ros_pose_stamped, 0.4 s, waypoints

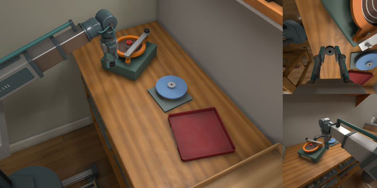R 671 85 144, 0 0 -100, 100 -4 0, 28. Base. Camera 419 -774 916, 28 60 -75, 90 -44 -1
pose: {position: {x: 0.6713, y: 0.0848, z: 0.1444}, orientation: {x: -0.722, y: -0.692, z: -0.001, w: 0.002}}
gripper: {position: 0.0285}
base: {forward: 0.0000, left: 0.0000, turn_left: 0.000}

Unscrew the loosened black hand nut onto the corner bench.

pose: {position: {x: 0.6446, y: 0.0756, z: 0.0744}, orientation: {x: -0.957, y: -0.290, z: -0.001, w: 0.000}}
gripper: {position: 0.0000}
base: {forward: -0.0010, left: 0.0000, turn_left: 0.000}
